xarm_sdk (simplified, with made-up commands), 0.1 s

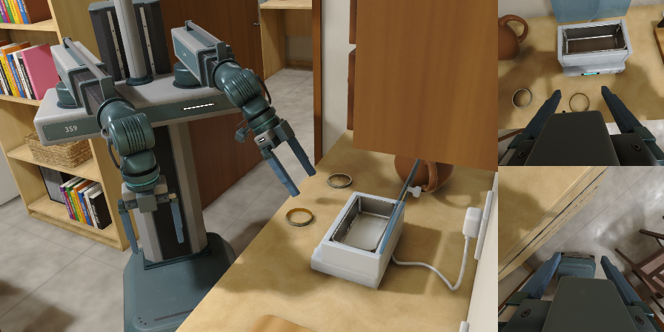R 636 -20 76, 0 0 -100, 0 -100 0, 80. L 591 309 116, 39 40 -83, 71 -70 0, 80. Camera 1373 26 625, -85 18 -49, 25 96 -9
right.set_servo_cartesian([636.3, -20.0, 76.5, -179.8, 0.0, 0.0])
right.set_gripper_position(850)
left.set_servo_cartesian([591.1, 308.8, 116.4, -179.9, -33.7, 45.5])
left.set_gripper_position(848)

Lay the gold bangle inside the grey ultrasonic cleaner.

right.set_servo_cartesian([636.3, -19.8, 76.0, -179.8, 0.0, 0.0])
left.set_servo_cartesian([569.3, 300.1, 106.4, -179.9, -29.6, 45.5])
